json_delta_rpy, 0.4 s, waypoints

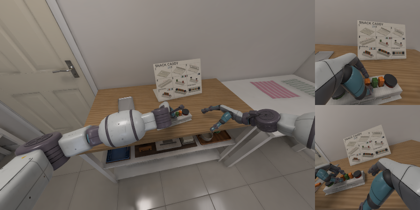R 529 -436 885, 20 74 -64, 96 -27 0, 119, tips 21 -14 152, 30 128 154, 6 130 155. L 647 -253 863, 11 -58 -81, -99 -13 -4, 16, tips 22 -32 153, 23 -83 155, 9 -54 89. Camera 218 -23 1389, 70 -20 -68, -27 -96 0

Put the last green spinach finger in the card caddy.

{"right": {"position": {"x": 0.0, "y": 0.1, "z": 0.0}, "thumb": {"thumb_x": 0.0, "thumb_y": -0.1, "thumb_z": 0.0}, "index": {"index_x": 0.0, "index_y": 1.1, "index_z": -0.1}, "middle": {"middle_x": 0.1, "middle_y": -0.2, "middle_z": -0.4}}, "left": {"position": {"x": 0.0, "y": -0.1, "z": 0.1}, "grip": 0.12, "thumb": {"thumb_x": 0.0, "thumb_y": -1.5, "thumb_z": 0.0}, "index": {"index_x": -0.1, "index_y": -0.5, "index_z": 0.0}, "middle": {"middle_x": -0.5, "middle_y": -0.1, "middle_z": 4.6}}}
